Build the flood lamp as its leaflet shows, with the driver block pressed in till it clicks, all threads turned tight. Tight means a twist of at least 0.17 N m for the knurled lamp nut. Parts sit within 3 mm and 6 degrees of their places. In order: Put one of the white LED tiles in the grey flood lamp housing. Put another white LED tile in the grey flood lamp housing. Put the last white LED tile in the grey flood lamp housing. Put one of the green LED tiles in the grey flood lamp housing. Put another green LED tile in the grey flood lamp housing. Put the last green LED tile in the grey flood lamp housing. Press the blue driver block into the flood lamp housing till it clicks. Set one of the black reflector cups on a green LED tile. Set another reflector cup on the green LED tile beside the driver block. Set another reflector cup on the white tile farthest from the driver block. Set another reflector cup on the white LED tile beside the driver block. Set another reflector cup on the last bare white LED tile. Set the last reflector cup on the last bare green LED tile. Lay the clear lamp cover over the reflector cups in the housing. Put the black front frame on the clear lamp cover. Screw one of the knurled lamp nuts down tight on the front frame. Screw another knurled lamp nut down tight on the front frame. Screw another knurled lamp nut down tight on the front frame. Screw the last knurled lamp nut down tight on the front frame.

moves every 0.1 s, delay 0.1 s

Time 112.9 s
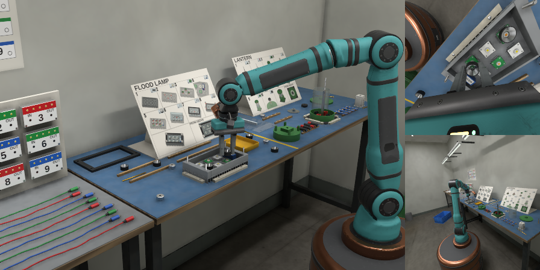C522 R523672640500600500404500472028

R502498500500500501500
R501498500
hold
R501499500
R501504500
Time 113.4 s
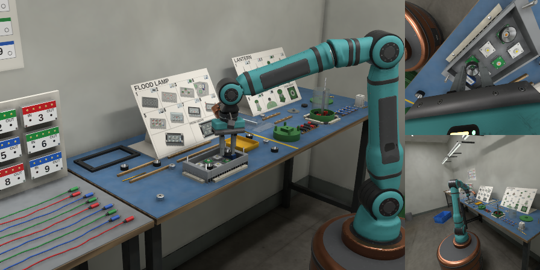C522 R524672640500600500404500472028

R501510500
R501513500
R501513500
R501511500
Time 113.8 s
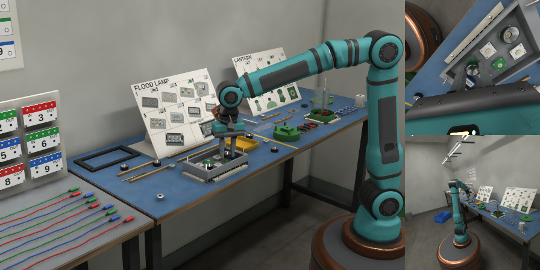C522 R523675640500600500404500472028

R501508500
hold
hold
hold
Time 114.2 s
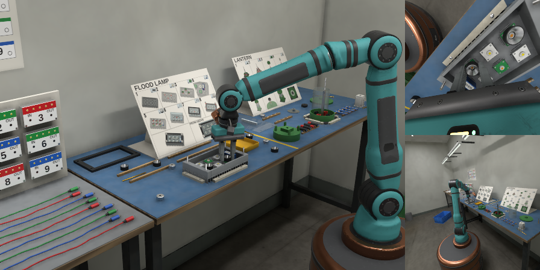C522 R523678640500600500404500472028

hold
R501499500500500500510
hold
hold
hold
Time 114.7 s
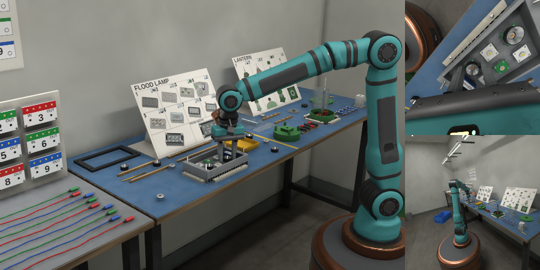C522 R523678640500600500404500472038

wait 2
R502490500
R503481501500501500500
R507467504500503500500
R514459510500506500500
R528460521500512500500
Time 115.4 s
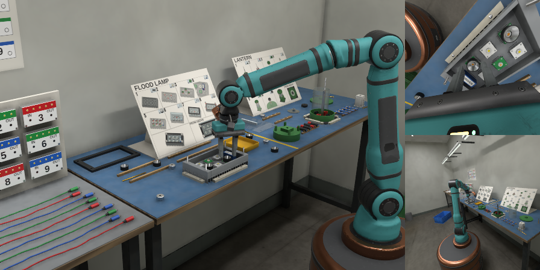C522 R524673641500600500404500474038

R540467531500518500500
R550478538500522500500
R554487541500524500500
R555494542500524500500
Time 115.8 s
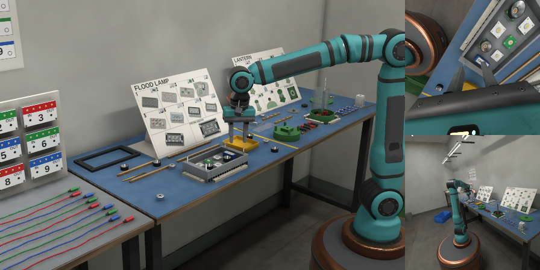C522 R536663650499600500400499491038

R555497543501525500500
R555499543501525499500
R556501543501525499500
R556504543500525499500
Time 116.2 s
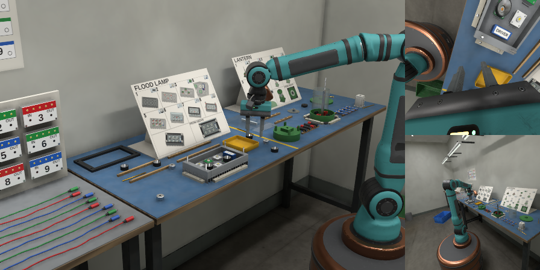C522 R552662663499600500402499518038

R555509542500524500500
R549519538500522500500
R540528531501518499500
R527531520501512499500
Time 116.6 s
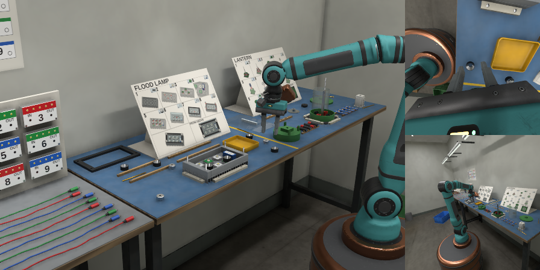C522 R568666675499600499409499542038

R514528511
R506518504
hold
R501503500
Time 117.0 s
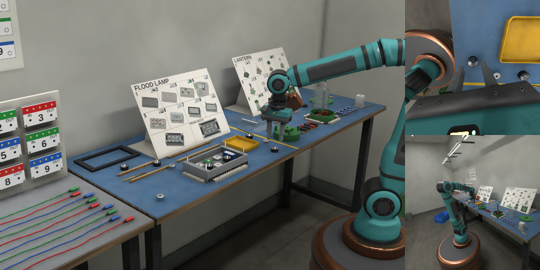C522 R573674679500600500413500549038

hold
hold
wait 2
R502503500500505500504
R502507501500510500500
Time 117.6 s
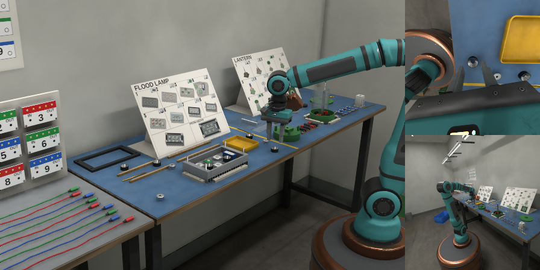C522 R573675679500600500413500549039

R502511502500516500500
R502514503500518500500
R502518502500517500500
R502521502500514500500
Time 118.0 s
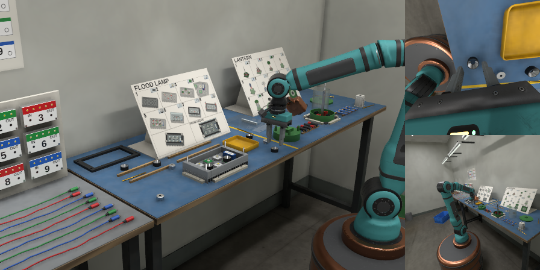C522 R573678680500600500421500561042

R502521501500509500500
R501518500
R501511500
hold
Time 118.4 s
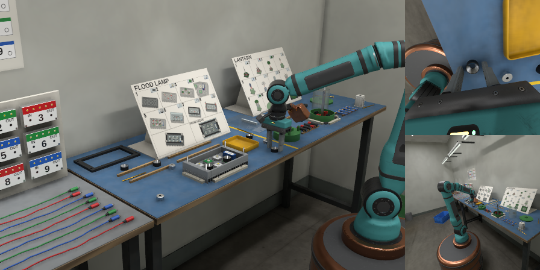C522 R573684680500600500428500569042

hold
hold
hold
R500499500500500500460
R500499500500500500460
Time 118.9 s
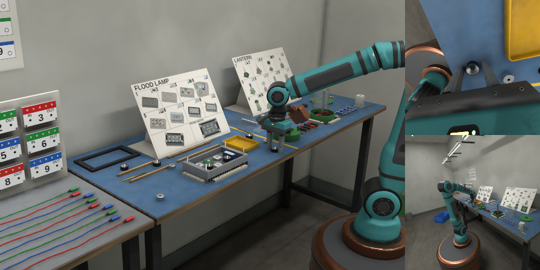C522 R573686680500600500428500569042

R500499500500500500460
hold
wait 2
R501490499
R501479499
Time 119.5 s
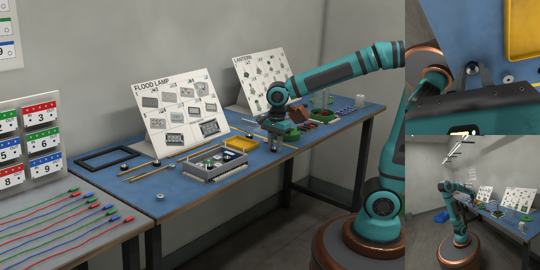C522 R573686680500600500428500569029

R499461498
R495448496
R482444488
R468448479
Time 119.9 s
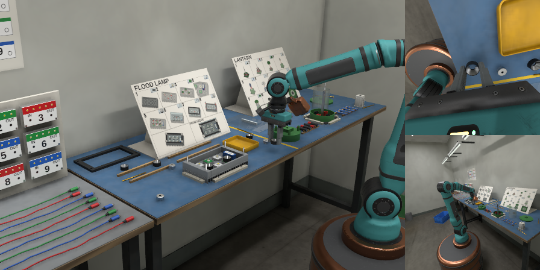C522 R572675680500600500428500569029

R454461469
R444474463
R439486459
R436493457499500501500
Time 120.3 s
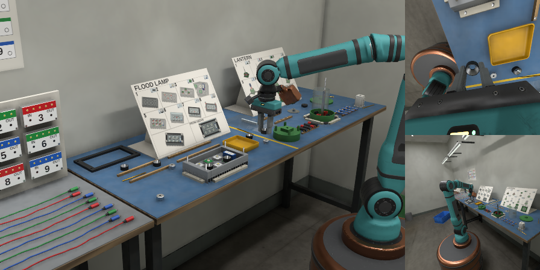C522 R559663671501600501428500569029

R436497456
R435499456
R436499456
R435500457
